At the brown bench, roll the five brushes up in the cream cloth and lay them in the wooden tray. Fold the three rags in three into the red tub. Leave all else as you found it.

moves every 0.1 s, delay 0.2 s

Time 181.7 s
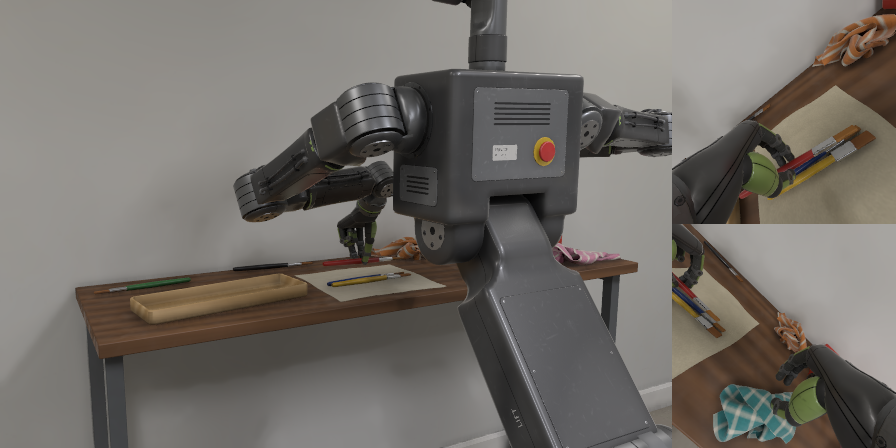C509 R594564639500600500441500581025t515527624i524566626m507567625r490540566l479539560e681508594 L524583617500600500546500411008t515466624i524443626m506442625r490457556l478458551e470538555

hold
L501500498
hold
hold
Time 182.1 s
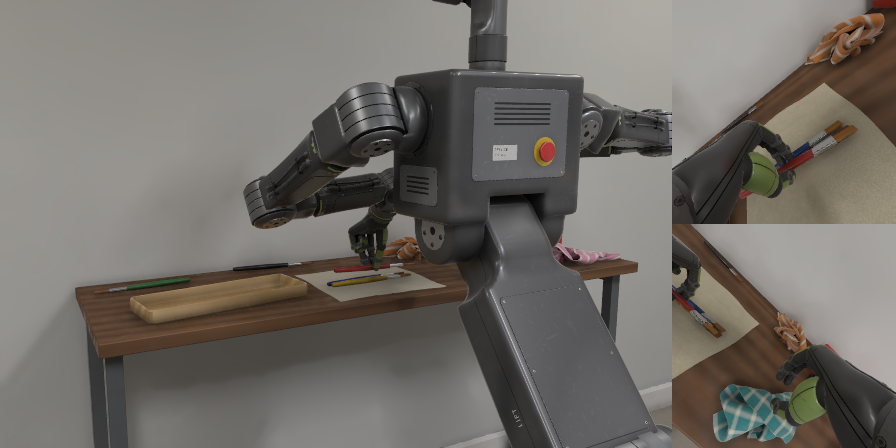C509 R594564639500600500441500581025t515527624i524566626m507567625r490540566l479539560e681508594 L528585616500600500546500411008t515466624i524443626m506442625r490457556l478458551e472540556

hold
L500502499
L500504499
L500505499
L500505499500499500500
L500505499
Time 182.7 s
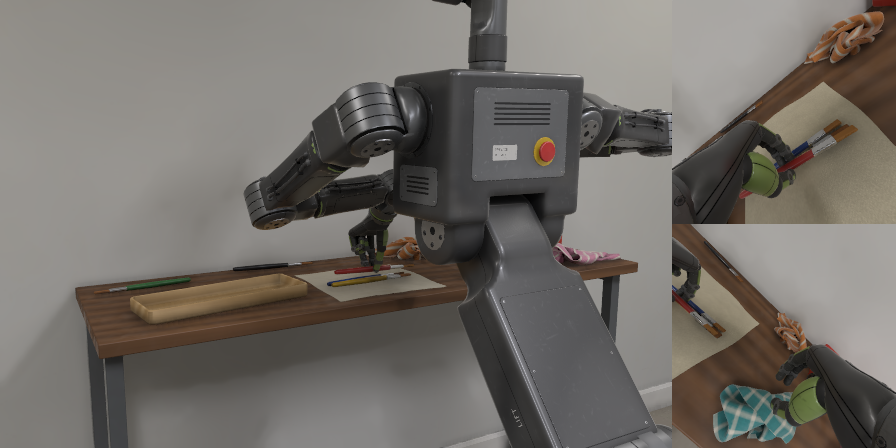C509 R594564639500600500441500581025t515527624i524566626m507567625r490540566l479539560e681508594 L528586616500600500546500411008t515466624i524443626m506442625r490457556l478458551e472541555

L500504499
L500504499
L500504499
hold
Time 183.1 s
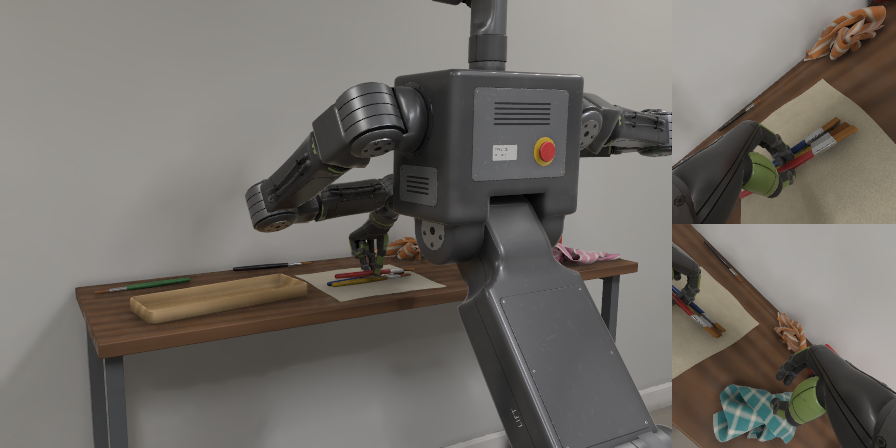C509 R594564639500600500441500581025t515527624i524566626m507567625r490540566l479539560e681508594 L528589616500600500547500412008t515466624i524443626m506442625r490457556l478458551e473542555

hold
hold
Lt501493498i499504499m500503499
Lt500499500i500501500m500501500
Lt500502500i500498500m500498500
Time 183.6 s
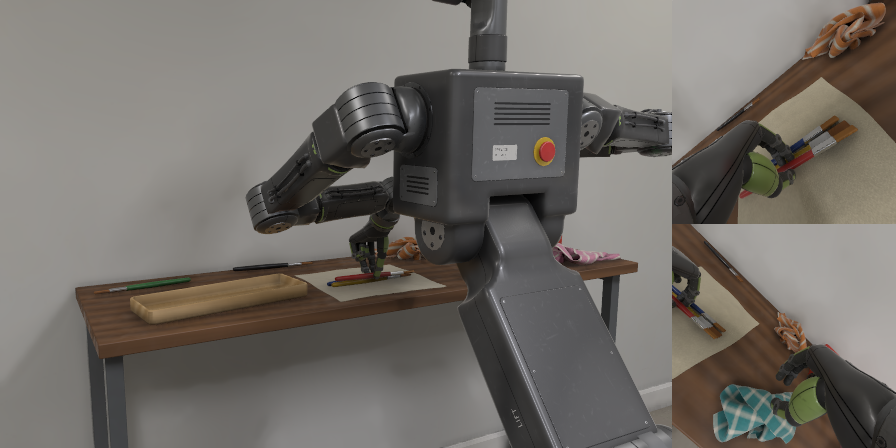C509 R594564639500600500441500581025t515527624i524566626m507567625r490540566l479539560e681508594 L528590616500600500547500412008t515466624i524443626m506442625r490457556l478458551e473542555

Lt500504500i500496500m500496500
Lt500506500i500491500m500493500r500501502l500501501
Lt500504500m500494500r500502504l500502504
Lt500501500i500496500r501503505l501503504
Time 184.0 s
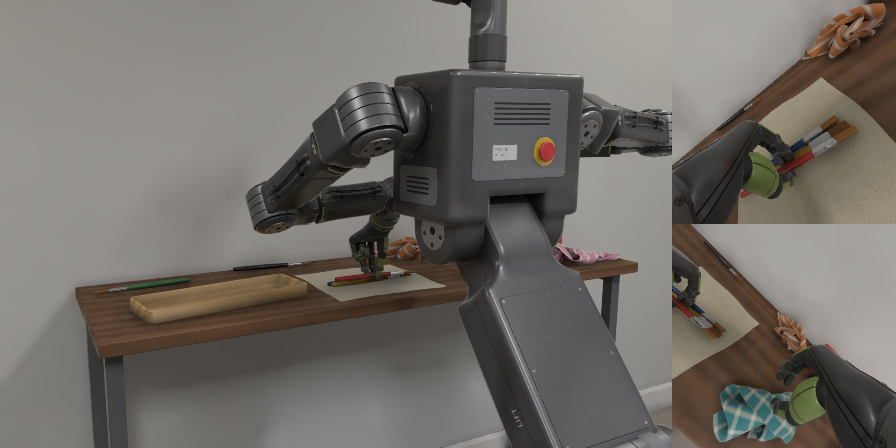C509 R594564639500600500441500581025t515527624i524566626m507567625r490540566l479539560e681508594 L528590616500600500547500412014t515469624i524440626m507439625r490457556l478458551e473542555

Lr500501506l501501505
hold
Lr500500504l500500503
hold
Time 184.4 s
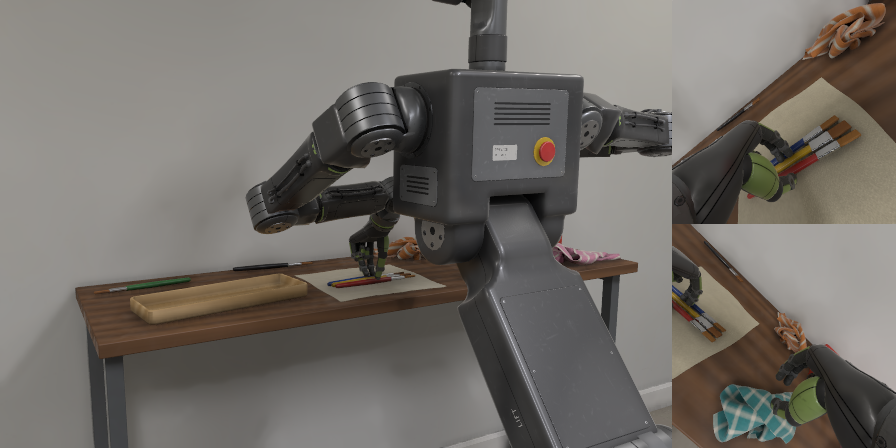C509 R594564639500600500441500581025t515527624i524566626m507567625r490540566l479539560e681508594 L528590616500600500547500412022t515472624i524435626m507435625r490460562l478461556e473542555

Lr500500502l500500502
hold
L500497499t500503500i500497499m500497500r500500501l501500501
L500492499
L499485499e497492504
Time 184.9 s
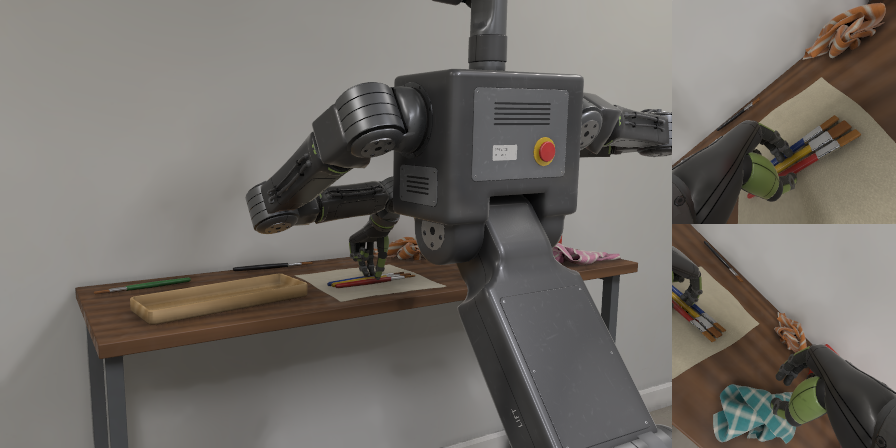C509 R594564639500600500441500581025t515527624i524566626m507567625r490540566l479539560e681508594 L528590616500600500547500412022t515472624i524435626m507434625r490459565l478461559e473542555

L499480499i500499500e497489506
L496477499
L491477498
L480480498
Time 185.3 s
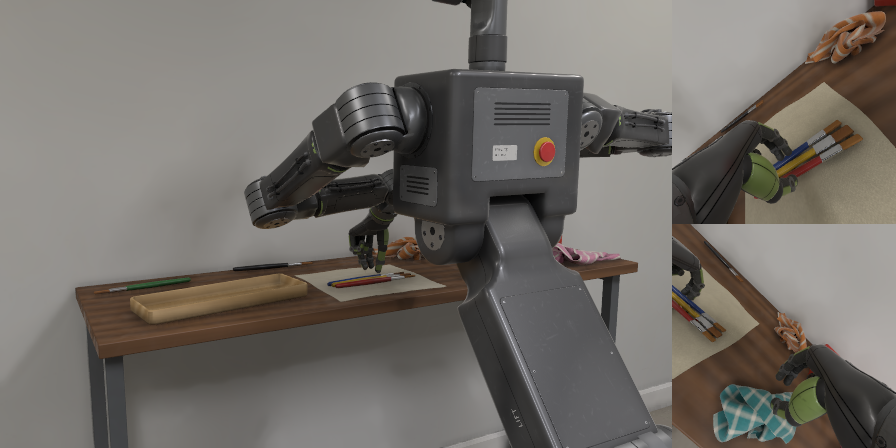C509 R594564639500600500441500581025t515527624i524566626m507567625r490540566l479539560e681508594 L528583616500600500547500412027t515474624i524432625m507432625r490460566l479461559e471538557

L467486498500501500500
L458491497
L453493497e469487473
L451494497e471485472
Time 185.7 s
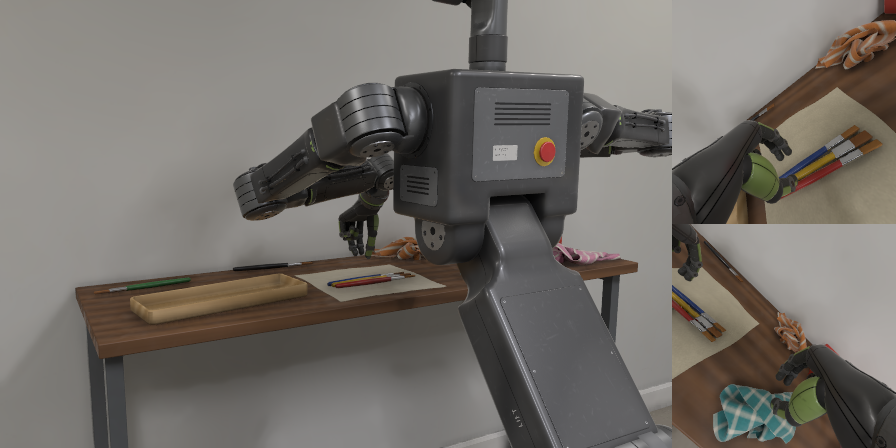C509 R594564639500600500441500581025t515527624i524566626m507567625r490540566l479539560e681508594 L517576616500600500547500412027t515474624i524432625m507432625r490460566l479461559e462534550

L450494497
L450494497500501500500
L451494497
L451493498
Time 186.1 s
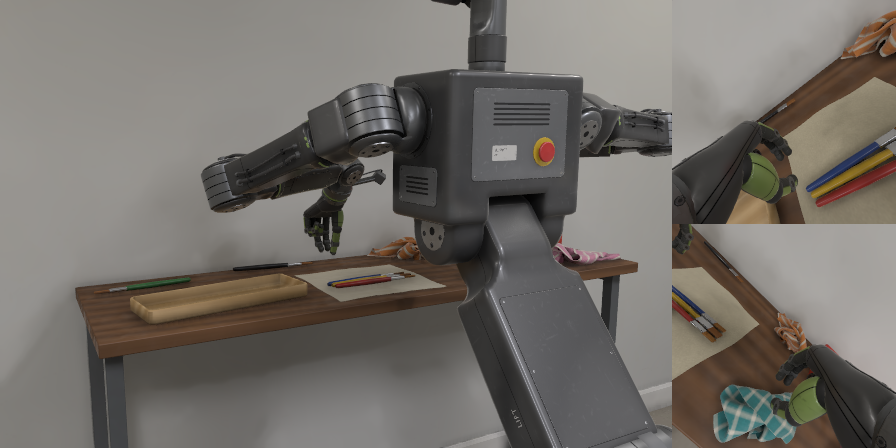C509 R594564639500600500441500581025t515527624i524566626m507567625r490540566l479539560e681508594 L496574615500600500546500411027t515474624i524432625m507432625r490460566l479461559e450528537

L451494497e484486473
L450494497501501500500e487487474
L450494497e489488475
L451494497e491488478
